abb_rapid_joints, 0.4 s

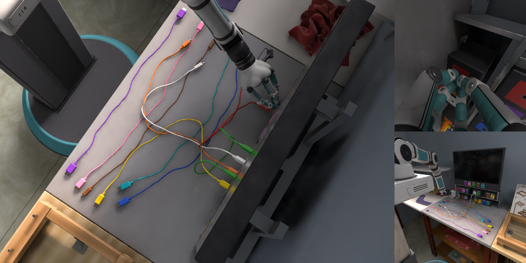R joints -28 90 66 57 -45 13, 761 199 45, 84 -23 -49, 22 -67 71, 9, tips 0 -18 148, -1 -4 146, 8 5 147, -5 9 148, -13 -2 149. Torso joints 875. Base. Camera 748 -245 1274, -11 19 -98, 85 53 1
MoveAbsJ [-27.6,89.9,66.4,56.8,-45.3,13.4], vmax, fine, tool0;
g_MoveTo 9.3;
Set_thumb [0.0,-18.3,147.7];
Set_index [-0.8,-4.5,145.6];
Set_middle [7.8,4.9,146.8];
Set_ring [-4.9,9.3,148.5];
Set_little [-12.6,-2.5,149.4];
Set_torso [875.2];
Set_base [0.0,0.0,0.0];

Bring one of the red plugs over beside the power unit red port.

MoveAbsJ [-27.3,90.6,64.5,57.4,-44.6,12.2], vmax, fine, tool0;
g_MoveTo 0.0;
Set_thumb [0.0,-6.6,146.6];
Set_index [3.3,-1.5,148.8];
Set_middle [1.5,2.5,148.7];
Set_ring [-1.6,3.0,148.7];
Set_little [-3.3,-0.8,148.5];
Set_base [-0.3,0.0,0.0];
